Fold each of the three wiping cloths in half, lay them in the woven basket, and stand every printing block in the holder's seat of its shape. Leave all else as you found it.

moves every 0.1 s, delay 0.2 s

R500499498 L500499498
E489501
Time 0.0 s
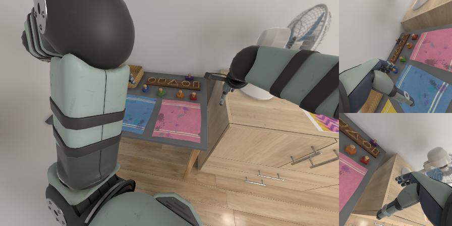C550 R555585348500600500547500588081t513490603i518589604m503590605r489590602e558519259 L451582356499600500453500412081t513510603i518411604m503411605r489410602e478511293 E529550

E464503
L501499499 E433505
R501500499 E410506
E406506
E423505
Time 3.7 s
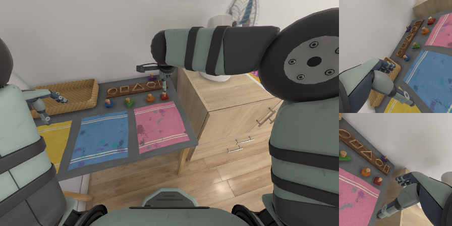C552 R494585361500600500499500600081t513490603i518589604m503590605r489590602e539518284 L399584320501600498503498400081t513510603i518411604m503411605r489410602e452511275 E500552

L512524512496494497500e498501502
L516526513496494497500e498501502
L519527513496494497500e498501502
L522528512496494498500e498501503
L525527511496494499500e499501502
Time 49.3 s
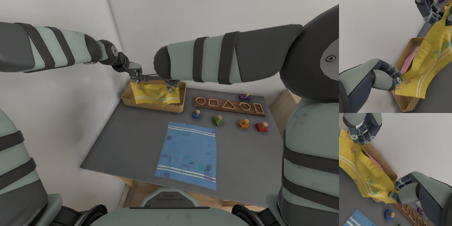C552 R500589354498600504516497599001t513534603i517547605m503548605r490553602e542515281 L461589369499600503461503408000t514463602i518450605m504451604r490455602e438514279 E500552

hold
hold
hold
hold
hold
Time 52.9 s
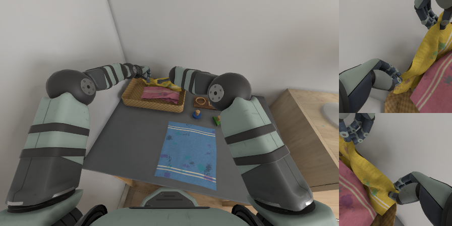C552 R505615402501595532504468595001t513534603i517547605m503548605r490553602e534549305 L464615408508595531474532409000t514463602i518450605m504451604r490455602e443548307 E500552

R497520477494500500500 L496520477494500502500
R497518477494500500500 L497518477494500502500
R497518477494500501500 L497517477495500502500
R498516480495500501500 L498515480495500501500
R499512484496500500500 L498512484496500501500
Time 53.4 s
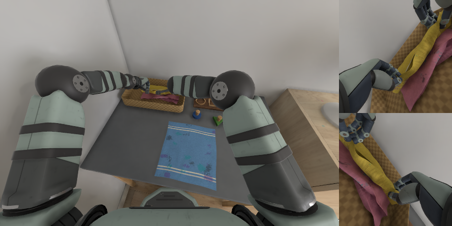C552 R503627390501598521504479598001t513534603i517547605m503548605r490553602e535547304 L462627396506598520474521406000t514463602i518450605m504451604r490455602e441545305 E500552

R499506490t501503499i500497499m500499500 L499507490498500501500t499500500i500503499m499500500r500498500
Rt500497500i501502500m500503500 Lt499507502i499500500m500498501r500494500
Rt500492501i501506500m500505500 Lt499511502i500497500m500496501r500492500
Rt500492501 Lt499511502
Ri500505501
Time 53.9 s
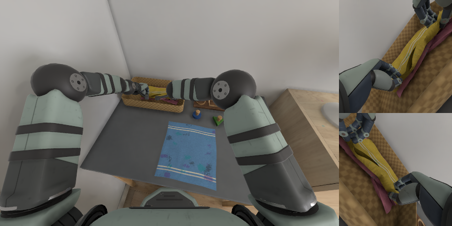C552 R502631384501599516504484599003t513533603i517548605m503549605r490553602e535547304 L461631391504599515474516405003t513466603i517450605m503450605r490451602e440544304 E500552

Ri500502501 Lt500503500
Lt500501500
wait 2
R499496492 L499495492
R498491486 L498490486
R498484484 L498484484
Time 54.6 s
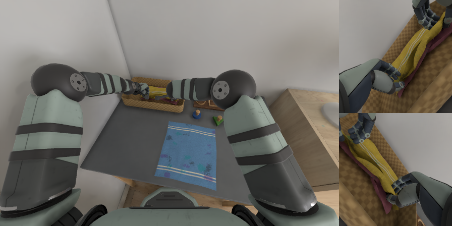C552 R502631384501599516504484599015t513526604i518553606m503553605r490553602e535547304 L461631391504599515474516405015t513475604i518447605m504447605r490446602e441544304 E500552

R499479486t500498500i500502500m500502501r500502500e506486494 L498479486t500502500i500498500m500498500r500498500
R500472490t500495500i500505500m500506501r500506500 L499472490t500505500i500494500m500494500r500494500
R502467493t500491500i500508500m500509500r500509500 L501467493t500509500i500491500m500491500r500491500
R506468487499500500500t500489500i500510500m500511500r500511500 L506467487499499501500t500511500i500489500m500489500r500489500
R513473478498501500500t500488500i500511500m500511500r500511500 L511473477498499501500t500512500i500489500m500489500r500489500
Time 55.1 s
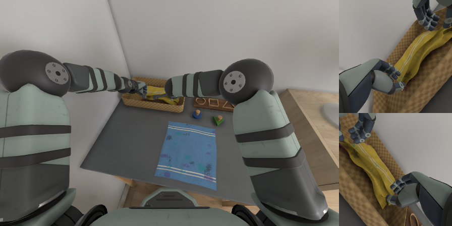C552 R501622378501599516504484599018t513524604i518555606m503555605r490555602e537538301 L460622384504599516474516405019t513476604i518445605m504445605r490444602e439534298 E500552

R521485468497501501500t500488500i500512500m500511500r500511500 L518485467497498501500t500512500i500489500m500489500r500489500
R527498461496501501500t500488500i500512500m500511500r500512500 L524498460496497501500t500512500i500489500m500489500r500489500
R530505459495501500500t500488500i500512500m500512500r500512500 L526505458496497501500t500512500i500488500m500488500r500489500e515486487
R529506460495501500500t500488500i500511500m500512500r500511500 L525506458495497502500t500512500i500488500m500488500r500488500e516488487
R528506460496501500500t500488500i500511500m500512500r500509500 L524506458495497501500t500512499i500489500m500488500r500488500
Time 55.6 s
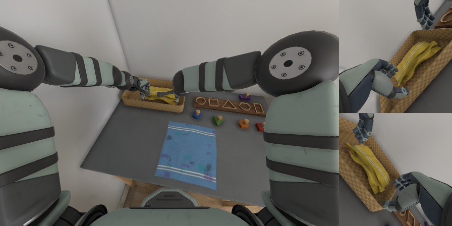C552 R510611365500599512505488599052t513507604i518572606m503571605r490572602e547525293 L468611371503599512477512403052t512493605i518428605m504429605r490428602e444521288 E500552

R528506459496501500500t500489499i500509499m501511500r500509500 L524506458496497501500t500510499m500489500r500490500
R527506460495501500500i500506499 L523506459496497501500i500494499r500493500
R525505463496501500500i500503499r500505500 L521505463496497501500
R519504472497500500500r500503500 L516504471497498501500
R512502482497500500500 L510502481498499501500
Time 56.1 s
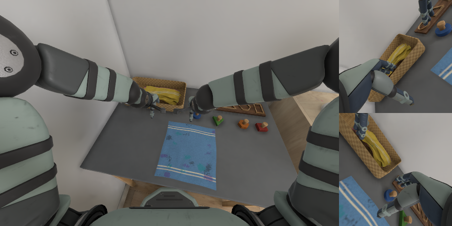C552 R526615343500600504507496600081t513491604i518588605m503588606r489587602e561518285 L482615348501600504482504402081t512509604i518413605m503411606r490411603e453514280 E500552

R506501491 L505501491
R501500497 L501500497
hold
hold
hold
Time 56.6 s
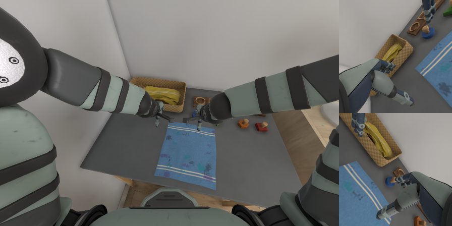C552 R532616334500600500508500600081t513489603i518587605m504589606r489590602e567516281 L487616339500600500484500401081t512510603i518411604m503410606r490410603e459513276 E500552

hold
hold
R499499499
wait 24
B498500499
B489498495
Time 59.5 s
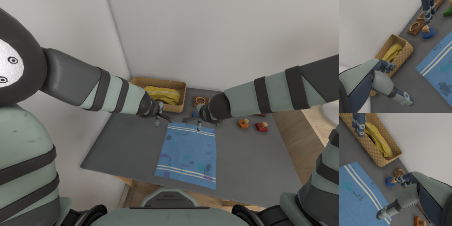C552 R532616334500600500508500600081t513489603i518587605m504590606r489590602e566516281 L487616339500600500484500401081t512510603i518411604m503410606r490410603e459513276 E500552

B475495488
B462493481
B454493478
L501498496 B455493479
B466494484
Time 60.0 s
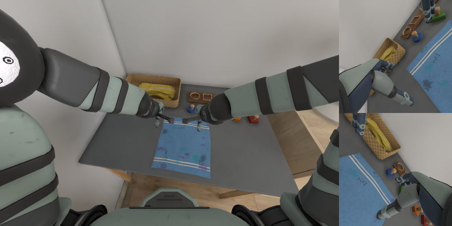C552 R532616333500600500508500600081t513489603i518587605m504590606r489590602e566515283 L487616338500600500484500401081t512510603i518411604m503410606r490410603e458512277 E500552

B483497492
hold
hold
hold
R500498497
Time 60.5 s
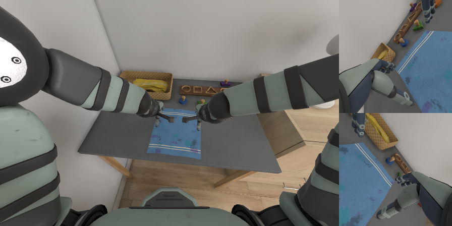C552 R532616334500600500508500600081t513489603i518587605m504590606r489590602e566516282 L487616340500600500484500401081t512510603i518411604m503410606r490410603e459513277 E500552

hold
hold
hold
hold
hold
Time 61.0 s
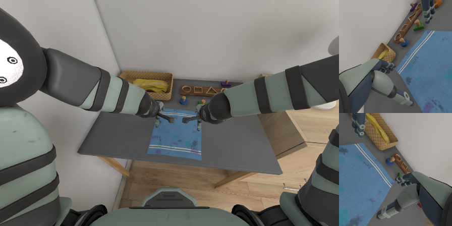C552 R532616334500600500508500600081t513489603i518587605m504590606r489590602e566516282 L487616339500600501484501401081t512510603i518411604m503410606r490410603e459513277 E500552

hold
hold
hold
hold
hold
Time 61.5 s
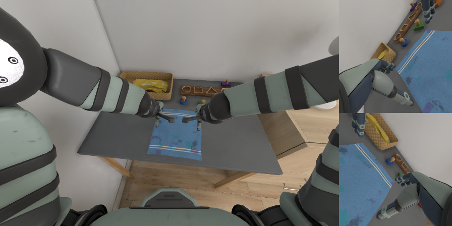C552 R532616334500600500508500600081t513489603i518587605m504590606r489590602e566516281 L487616339500600500484500401081t512510603i518411604m503410606r490410603e459513276 E500552

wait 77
R500509498 L500509499
R500521496 L500521499
R499532496 L500531499
R499537496 L500537499
R500534496501500500500 L499534499
R500527497 L499527499e501521521
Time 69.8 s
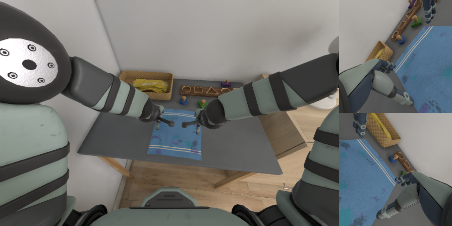C552 R532625333500600500508500600081t513489603i518587605m504590606r489590602e564520287 L487624339500600500484500401081t512510603i518411604m503410606r490410603e461517282 E500552

R500518498 L500518499e495516518
R499511499 L500511499e495511513
L500505498e497507507
R500503498 L500504498
hold
